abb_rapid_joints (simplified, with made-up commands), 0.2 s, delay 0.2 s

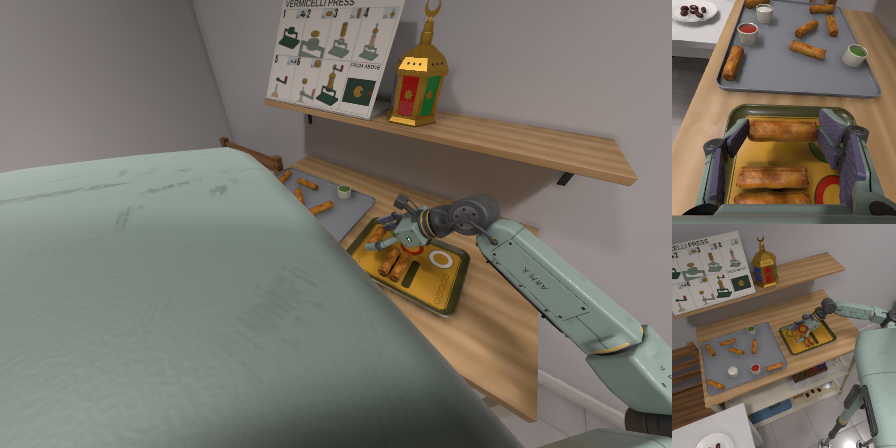R joints 29 83 -77 121 -75 60 -27, 524 375 82, -24 69 -68, 91 40 9, 84. Torso joints 619. Base. Head 58 42. Camera 200 71 515, 39 63 -67, 85 -53 0
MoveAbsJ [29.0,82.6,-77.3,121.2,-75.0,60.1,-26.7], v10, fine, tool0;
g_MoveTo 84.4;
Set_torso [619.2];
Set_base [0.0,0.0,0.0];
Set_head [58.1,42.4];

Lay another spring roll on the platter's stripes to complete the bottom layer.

MoveAbsJ [41.9,78.6,-76.0,122.2,-68.2,67.7,-38.9], v300, fine, tool0;
g_MoveTo 83.3;
Set_base [-0.1,0.2,0.0];
